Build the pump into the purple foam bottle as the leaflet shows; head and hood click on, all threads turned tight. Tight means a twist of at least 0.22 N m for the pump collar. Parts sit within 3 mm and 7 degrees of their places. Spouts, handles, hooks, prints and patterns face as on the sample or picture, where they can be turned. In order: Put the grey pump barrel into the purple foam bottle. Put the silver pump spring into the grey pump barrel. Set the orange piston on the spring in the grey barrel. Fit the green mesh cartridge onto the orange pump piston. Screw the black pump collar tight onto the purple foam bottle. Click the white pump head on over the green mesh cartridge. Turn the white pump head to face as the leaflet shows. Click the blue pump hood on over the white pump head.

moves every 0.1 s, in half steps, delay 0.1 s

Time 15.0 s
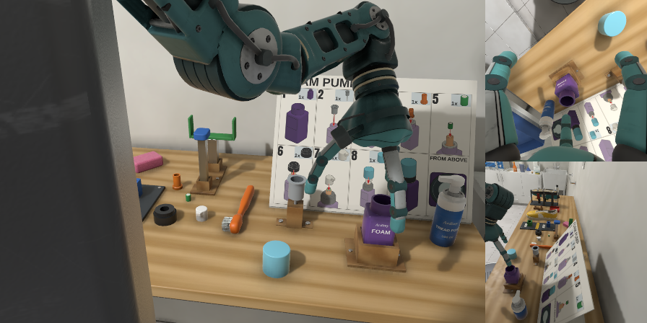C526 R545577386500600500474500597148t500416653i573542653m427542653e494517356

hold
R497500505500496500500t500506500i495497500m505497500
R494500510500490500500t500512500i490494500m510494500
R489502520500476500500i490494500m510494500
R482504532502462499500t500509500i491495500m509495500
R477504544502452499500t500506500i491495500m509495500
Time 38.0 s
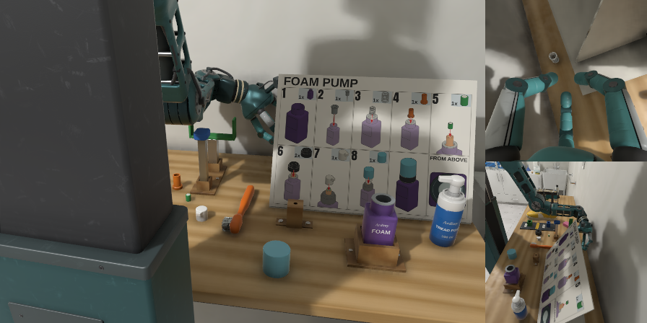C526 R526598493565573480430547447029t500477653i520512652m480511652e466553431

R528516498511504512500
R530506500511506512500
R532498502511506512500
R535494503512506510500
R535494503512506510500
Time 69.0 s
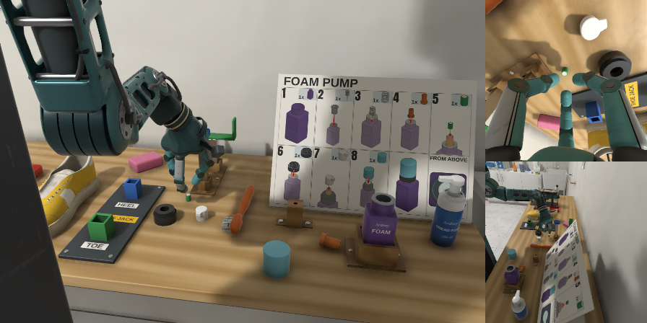C526 R466605447494599516408500462024t500479652i517510652m483510652e452539366

hold
hold
R507492496500504500500t500497500i503502500m497502500
R513484488500510500500t500495500i505503500m495503500
R531480471497522500500
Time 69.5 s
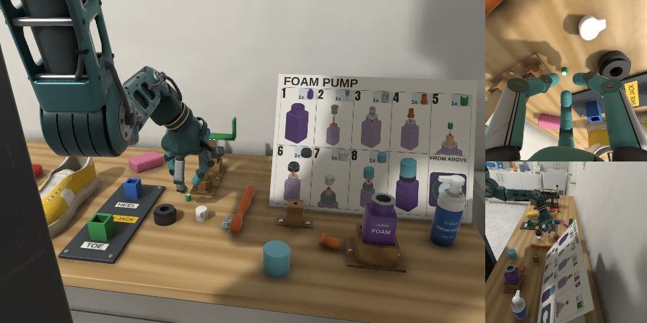C526 R466604447493598516407500464026t500478652i518511652m482511652e452539366

R547482456497534500500
R558488445496544501500
R564492440496550501500
R567492440496554501500
R567494443496554501500
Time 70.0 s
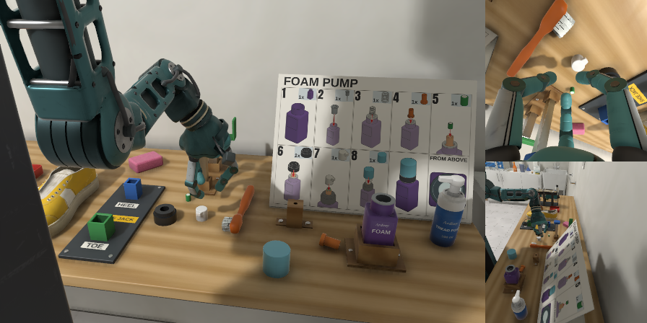C526 R480600434498599515400498500034t500475652i522513652m478513652e453540360

R567494445494552503500
R568494447494552503500
R569494451494552503500
R572496454496552504500
R573498458497552503500
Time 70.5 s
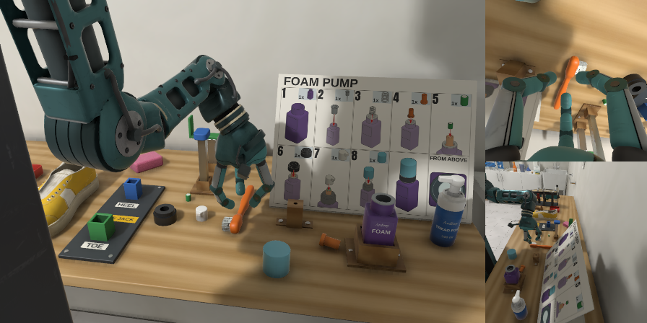C526 R499599419502599511412496547034t500475652i522513652m478513652e456540360

R573500461497552503500
R575500465497552503500
R579502470498552504500
R581504476498552504500
R584506481498552504500
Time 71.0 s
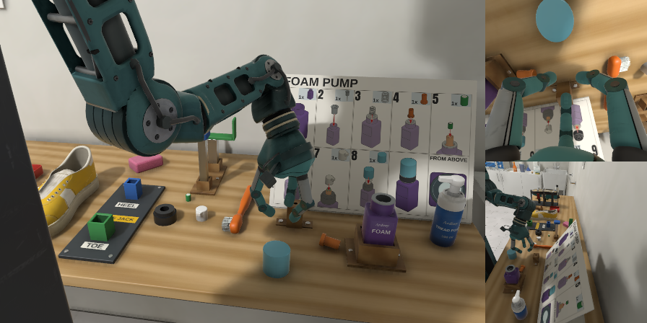C526 R519599410502600509445494583035t500475652i522513652m478513652e465537366

R581512487498548504500
R571520491497540503500
R547524497499526501500
R521522499500512500500
R504512499
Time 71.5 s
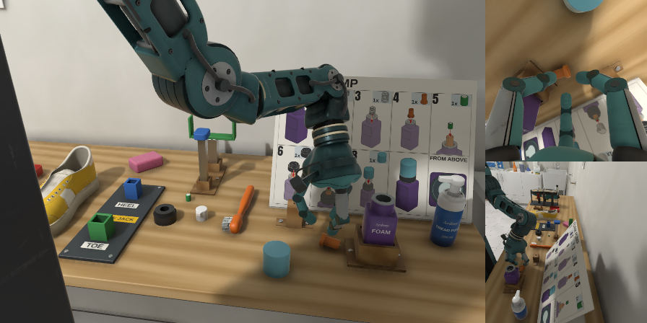C526 R537604407502600507477493597035t500475652i522513652m478513652e483529377

hold
hold
hold
R501512501500504500500
R501524501500506500500
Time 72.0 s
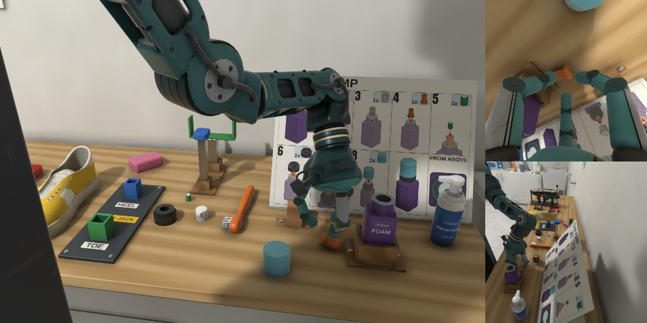C526 R537605407502600507478493597035t500475652i522513652m478513652e484528377

R500532500500506500500
R500538500500506500500
R500534500
R501522501500502500500
R500510500
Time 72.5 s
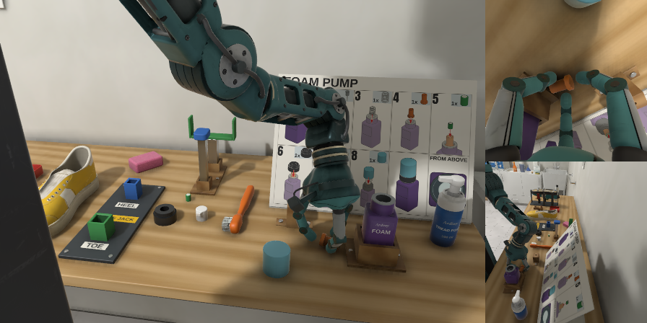C526 R537614407502600507482493598035t500475652i522513652m478513652e488524381

hold
hold
Rt500502500i498499500m502499500
Rt500508500i493496500m507496500
Rt500501500i498499500m502499500
Rt500504498i493496497m506497497
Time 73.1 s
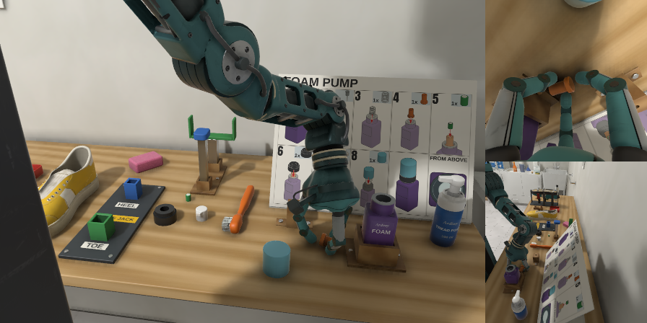C526 R537614407502600507483493598030t500477652i521512652m480512652e489524382

Rt500503500i497498500m502499500
Rm503498501
Ri498499501
Rt500499500i499500500m501500500
Rt500503498i495497497m505497497
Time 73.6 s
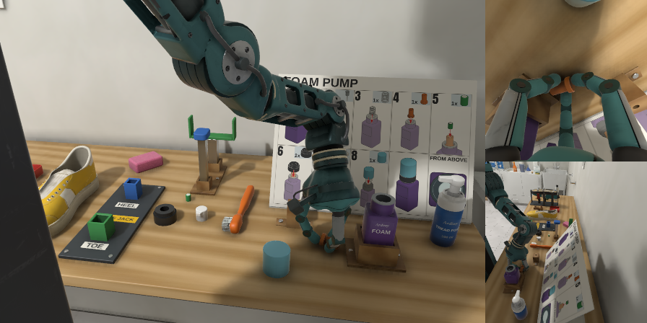C526 R537614407502600507483493598020t500482652i516509652m484509653e489524382

Rt500506496i492495495m509495494
Ri493496496m508495495
Rt500507498i493496497m508495496
Ri497498499
Rt500507498
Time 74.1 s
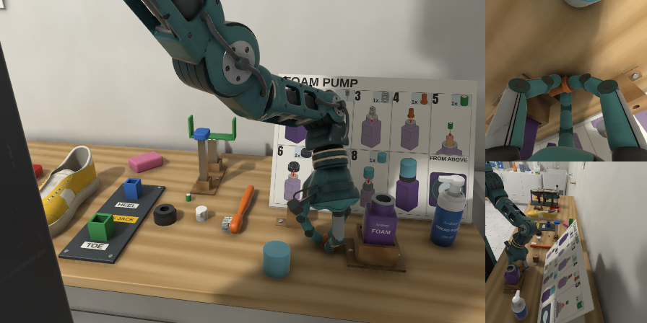C526 R537614407502600507483493598015t500482651i511506650m486508651e489524382

Rm507495496
hold
Rm508494496
R500500500i498499500m507494497
R500490500i499499500m507494497
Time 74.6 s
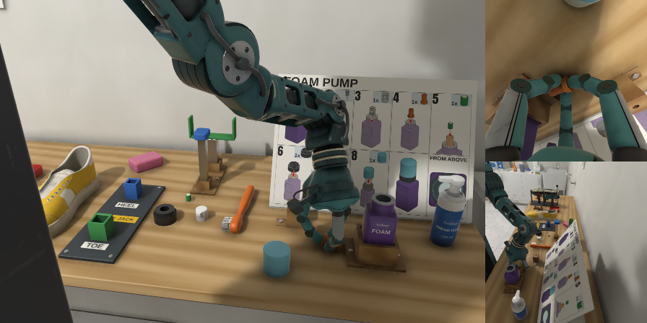C526 R537614407502600507483493598015t500483652i511506650m486508651e489524382

R497476500m507494497
R487466501500494500500m507494496
R470462501500488500500m507493496
R443464501500480500500m507493496
R419468502500470500500m507493495
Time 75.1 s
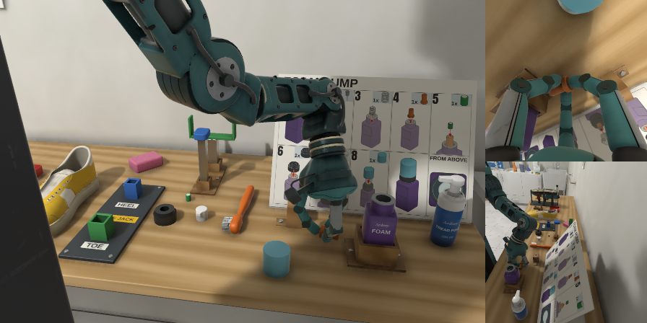C526 R534608407502600507479493597015t500483652i511507651m486508651e483529377

R407474503500464500500m507493495
R404480503500464500500m507493495
R404488497500464500500m506493496
R404498491500462500500i499499500m506493496
R404510483500464500500i500499500m506492496
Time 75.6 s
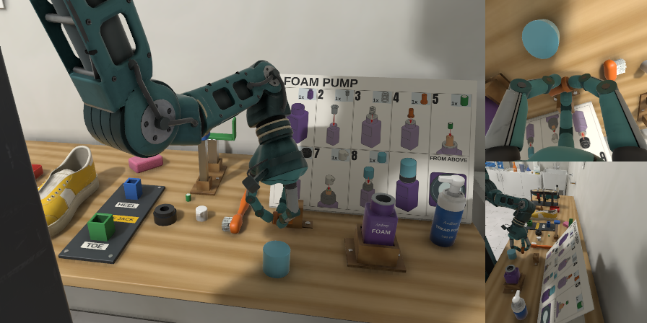C526 R510601407501600508450494586015t500483652i511507651m486508651e463538365

R407518477501464501500t500508497i500499500m506492496
R413524472500466503500t500508496i499499499m506492495
R424530472500468503500m506492495
R448538480501478501500m507492495
R472542488501488501500t499507497m507492496
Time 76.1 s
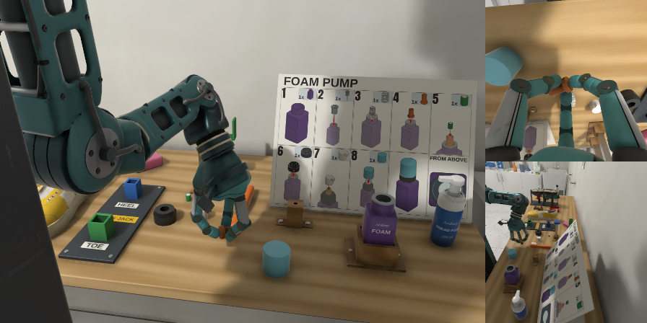C526 R487606401498600507425494566015t500483652i512507651m486508651e451541348

R489536497500494500500i500499500m506492496
R497526500t500505498m505494497
R500514500t500502499m502498499
Rt500499500i501500500m499500500
Rt500499500i501501500m499501500
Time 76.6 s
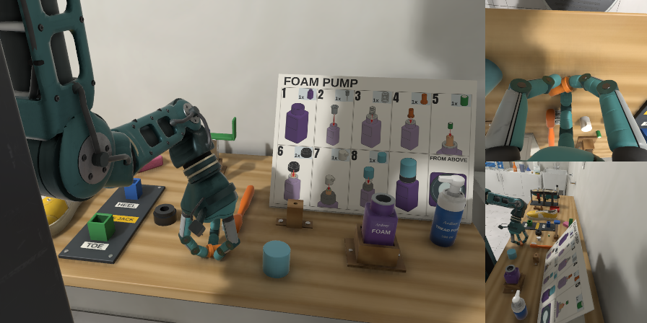C526 R483614400498600507421494561016t500482652i512507651m485508651e450541345

Rt500498500i502501500m498501500
Rt500498500i503502500m498501500
Rt500494500i507504500m495503500
Ri508504501m494503501
Rm496502501
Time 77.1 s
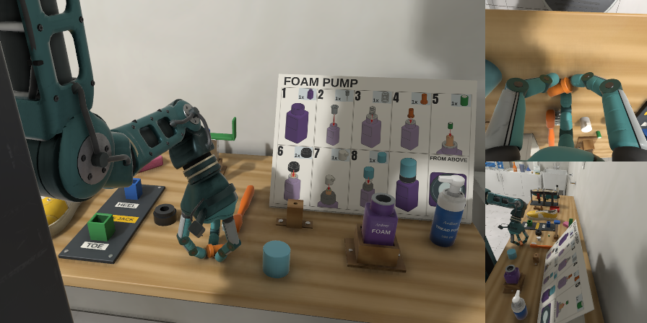C526 R483614400497600507421494561026t500477652i516509651m481511651e450541345

Ri504502501
hold
Ri502501501
Rt500499501
Rm499500500
hold
R500498500
R501490501t500499500
R501480501500496500500
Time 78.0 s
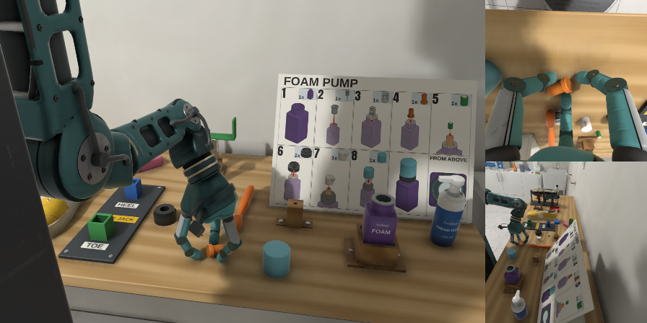C526 R483614400497600507421494561035t500474653i522513653m478513652e450541345

R503474500499486501500
R506472500500474503500
R508476503500464503500
R510484505499456501500
R511492506499452501500
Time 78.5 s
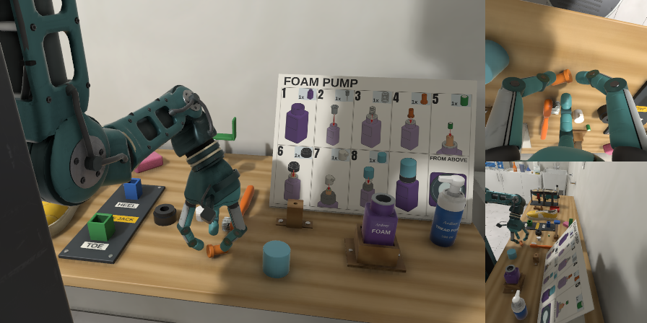C526 R484608400495600506412492547035t500474653i522513653m478513652e450540343

R511494506500450503500
R511496506500450503500
R510498505499450501500
R510500505499450501500
R510500505499450501500
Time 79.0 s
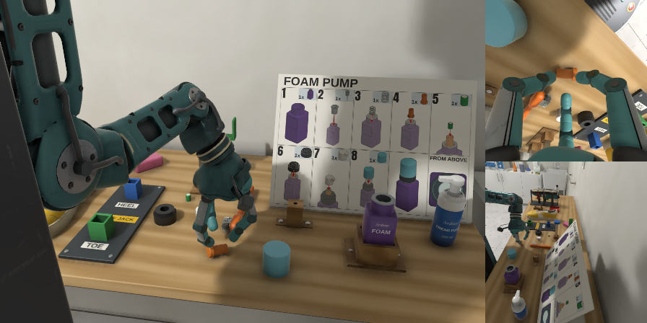C526 R487606401491600501400491503035t500474653i522513653m478513652e448540341

R510498505500454500500
R510500505500458500500
R508500503500468500500
R504500502500480500500
R501500501500490500500
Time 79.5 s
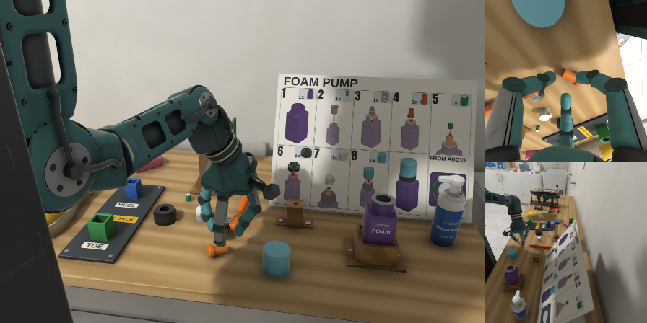C526 R489606403490599497407490464035t500474653i522513653m478513652e447540340

hold
hold
hold
R500508500499502501500
R500520500
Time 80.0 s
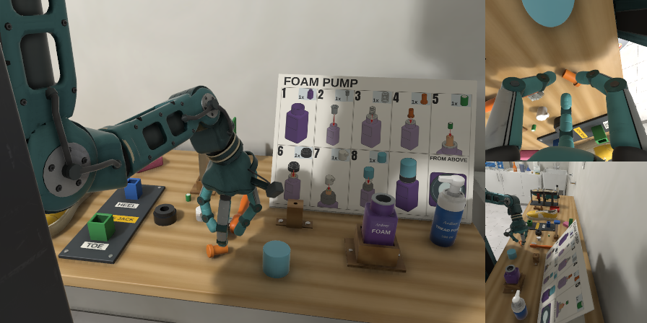C526 R489606403490599496409490460035t500474653i522513653m478513652e447540340

R500528500
R500532500499500501500
R500526500
R500518500
hold
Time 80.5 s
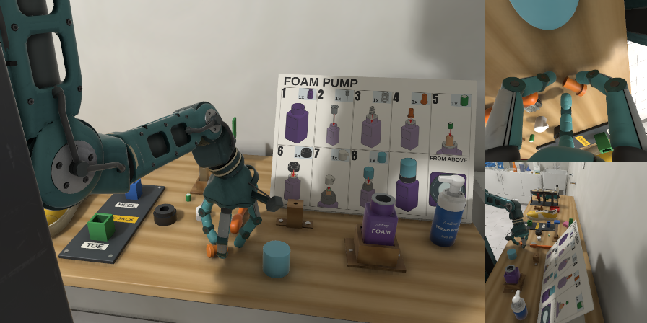C526 R489613403489599495409488461035t500474653i522513653m478513652e448540342

R500502500
Rt500503500i497498500m501499500
Rt500505500i495497500m503498500
hold
Rt500505500i495497500m503498501
Rt500505500i495497500m503498500
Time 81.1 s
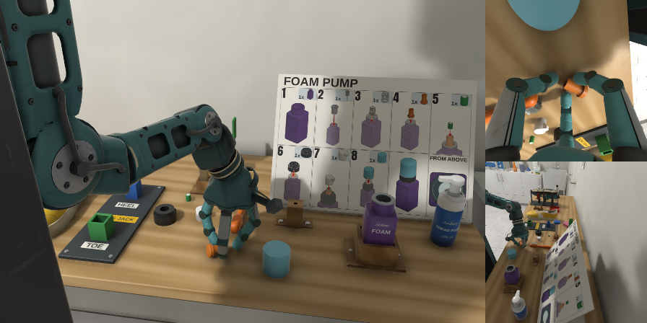C526 R489614403489599495409488461028t500478652i518511653m480512652e448540342

Rt500505500i495497500m504498500
Rt500505500i495497500m505497500
Rt500505500i499499500m501500500
Rt500505500
Rt500505500m499500499
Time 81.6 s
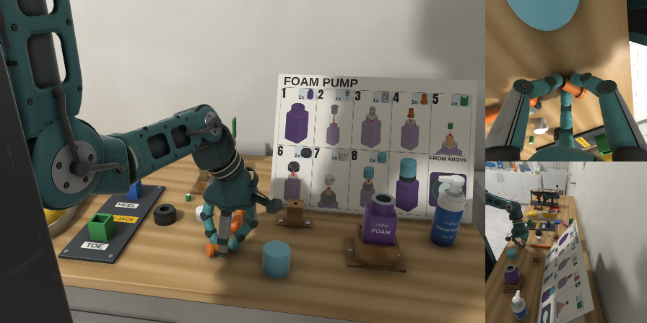C526 R489614403489599495409488461017t500486652i514508654m483510653e448540342

Rt500505500
Rt500505500
Rt500505500
Rt500502499i495497498m504498499
Rt500505496i490494494m509495496
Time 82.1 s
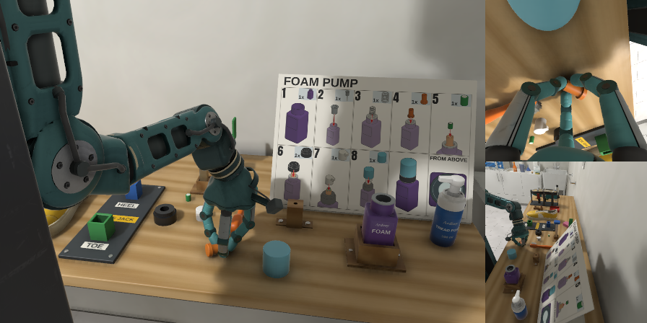C526 R489614403489599495409488461014t500493653i514508653m481511652e448540342

Rt500508494i485491491m514492493
Ri486492492
hold
Rt500505497
hold
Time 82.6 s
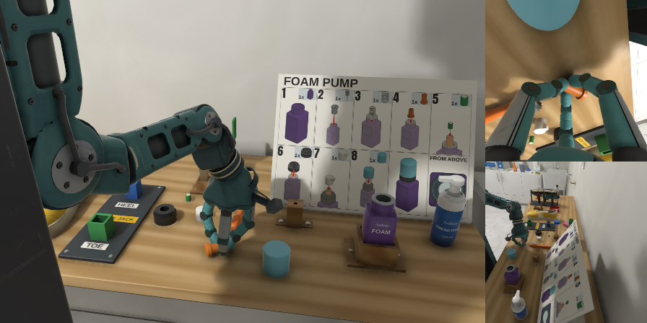C526 R489614403489599495409488461009t500496650i512507652m483510652e448540342

hold
R499490501501502499500
R499478501503504494500
R496474504506506483500
R494474505509506472500t500504498m513492493
R494480505510506464500
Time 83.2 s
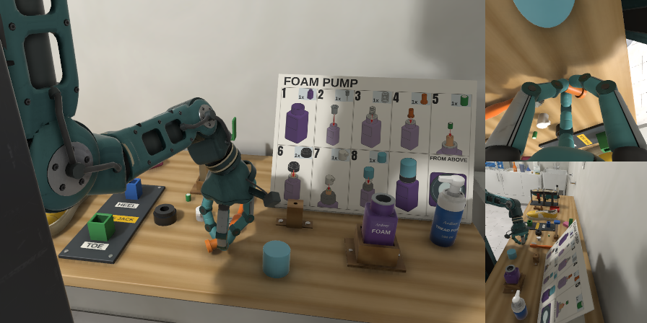C526 R489610403495600498407494463008t500496650i512507652m483510652e447540340

R494486505511506459500
R494490503513504458500
R496494501514502459500
R496496501514500459500t500503498
R497496503513498458500
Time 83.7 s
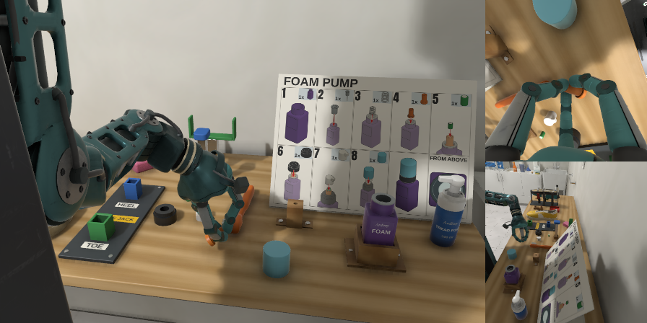C526 R489606404531595508411532468008t500496650i512507652m483510651e450539331

R497498503513498458500i486492492
R496500501513496458500
R497500500514496459500t500503499
R497502500514494459500
R497502500512494461500
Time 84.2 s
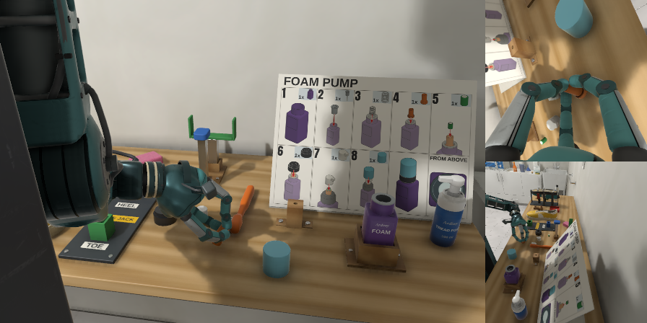C526 R489605405564574520431567472008t500496650i512507652m483510651e455540335

R499502499512494464500
R499502499511496473500
R499502499506496483500
R500502500
hold
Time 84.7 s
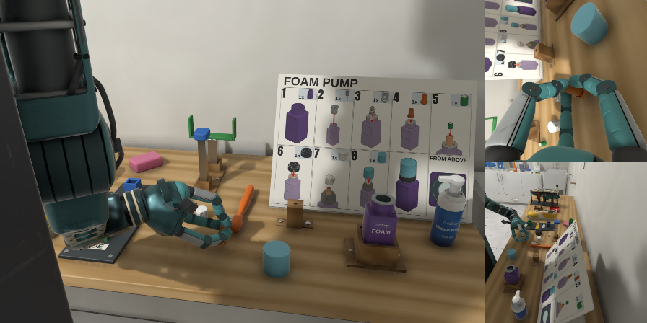C526 R488605405581551530454586477008t500496650i512507652m483510651e452541345

hold
hold
R501508499502500496500m514492492
R500516500503498492500
R499518501503498492500
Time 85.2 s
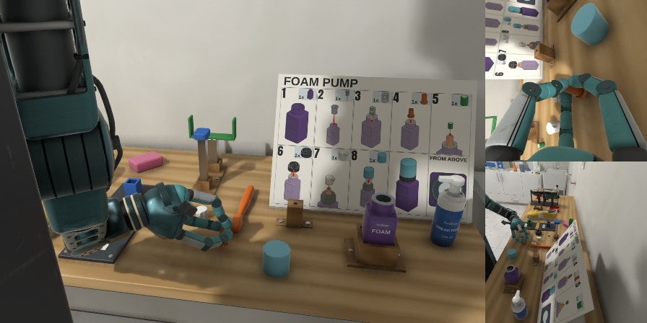C526 R489606405582548531457587478008t500496650i512507652m484509651e451541347

R497516500503498492500
Rt500502499
R500502500i489494494m510494495
Rt500501499i496498498m504498498
Rt500499500i501500500m499500500
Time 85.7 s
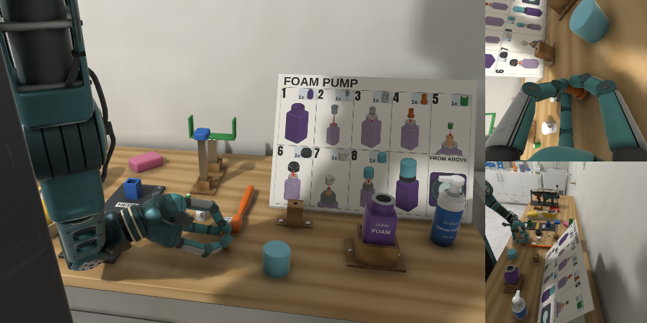C526 R488608405584544533461590479009t500496650i512507652m484510651e447540356

Ri501501500
Rt500498500i501501500m499501500
Rt500497500i502501500m498501500
Rt500492501i505503500m495503500
Rt500483501i510506499m489506500
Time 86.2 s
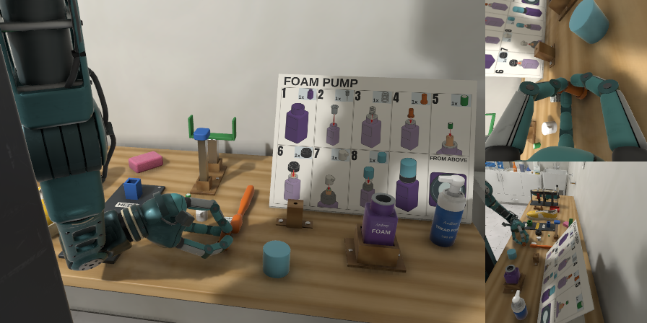C526 R488608405584544533461590479015t500493651i515509652m481511652e447540356

Rt500484502i508505500m491505501
Ri504502500m495503501
Rt500495501m500500501
Rm503499500
Rm504498500
Rm504498500
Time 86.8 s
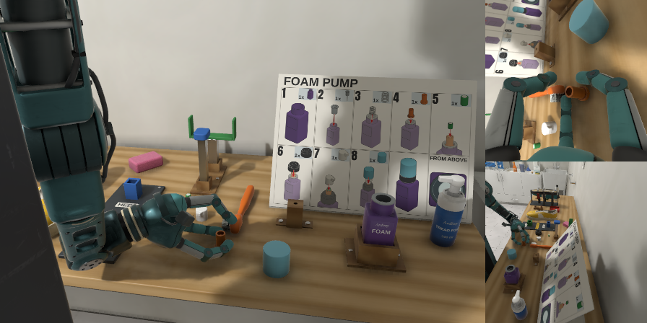C526 R489609405584544533461590479038t500475653i522513652m474515653e447540356

Rm503498500
hold
R499494501497500506500
R498486504494502511500
R499480501492504521500
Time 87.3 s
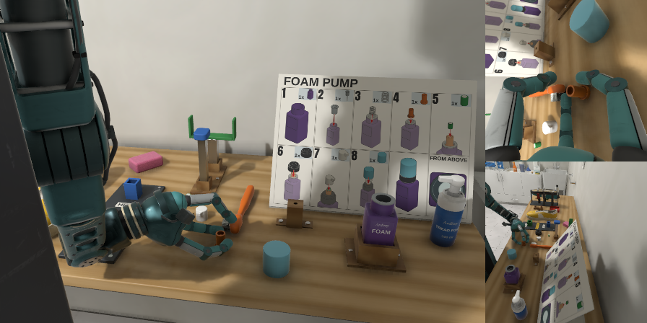C526 R488608405582547532459588477035t500475653i522513652m477513652e448540353

R497478503491504528500
R498480504488504534500
R498482504486506541500
R499488501486508543500
R500492500486508543500t500501500
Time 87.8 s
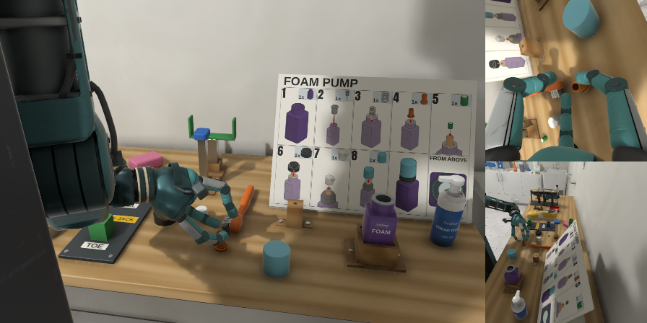C526 R487604406565573521433568471035t500475653i522513652m477513652e455540336

R501496501487506545500t500503499i498499499m503498499
R503496500487504545500t500509497i490494496m510494496
R503496500487502545500t500503499i497499499m503498499
R504498502487498545500t500507497i491495496m509495496
R504498502487496542500t500495502i504502503m496502503
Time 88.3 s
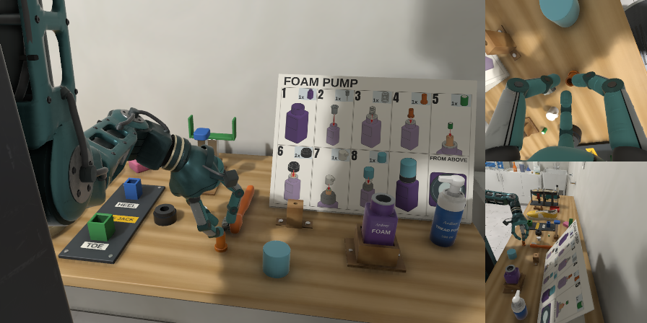C526 R487604405530595508410531468022t500481651i517510650m483510650e451539331

R504498502488492539500
R503500500491490534500m494503503
R501500499494492522500
R499500499495494513500
hold
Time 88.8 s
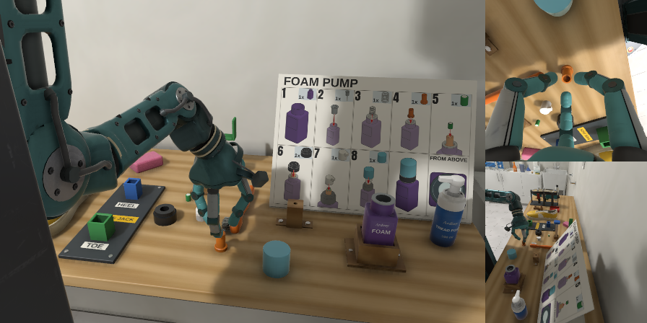C526 R487604405501600501408501461030t500476653i520511653m480512653e447540336

hold
hold
R500506500
R500514500
R501522501
R501526501t500504500i497498500m503498500
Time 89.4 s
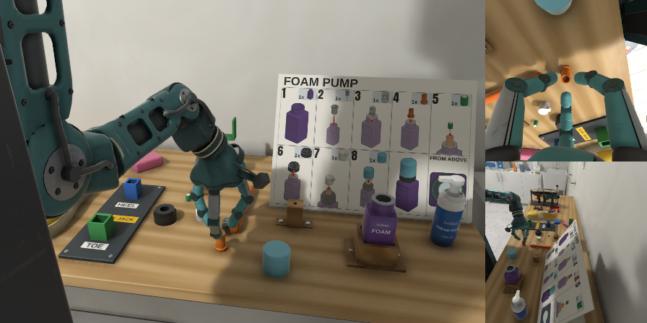C526 R487605405500600500408500460031t500476653i520512653m480512653e447540337

R500524500t500506500i495497500m505497500
R500516500
R500508500t500506500i495497500m505497500
Rt500506500i495497500m505497500
Rt500504499i495497498m505497498
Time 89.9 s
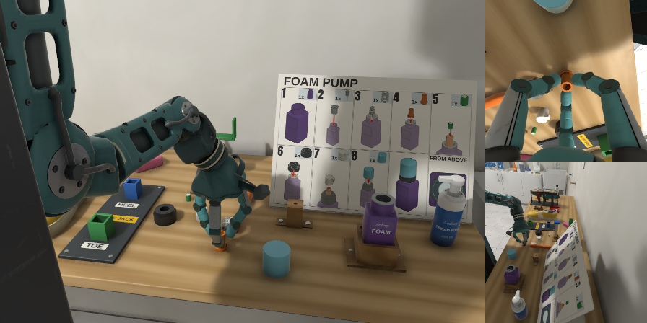C526 R487610406500600500408500460019t500482653i515509653m484509653e447540338

Rt500507497i490494495m509495495
Rt500510494i486492491m514492491
Rm513492492
R500498500t500512493i484491490m515491491
R499488499t500513493i483490489m517490490
